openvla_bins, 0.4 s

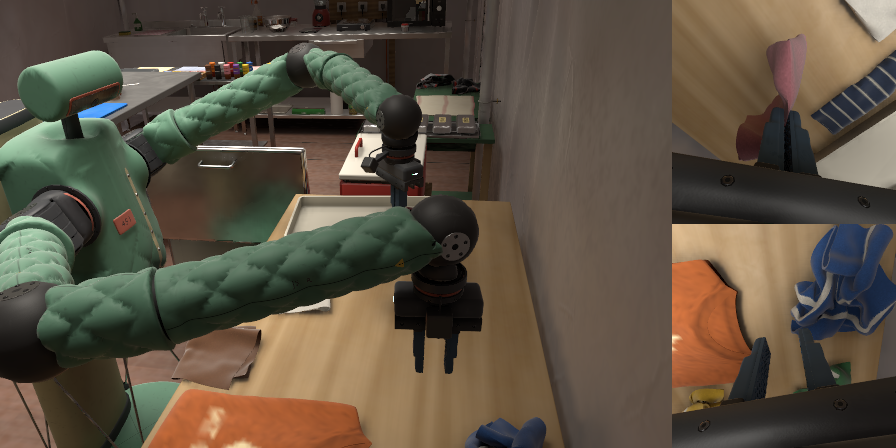R 137 193 760, 4 89 46, 99 1 -10, 29. L 134 -26 1168, 5 89 46, -46 -39 80, 3. Base. Camera 746, -4 -89 -46

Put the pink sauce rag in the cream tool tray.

128 128 128 128 128 128 67 139 98 176 125 87 108 0 128 128 128
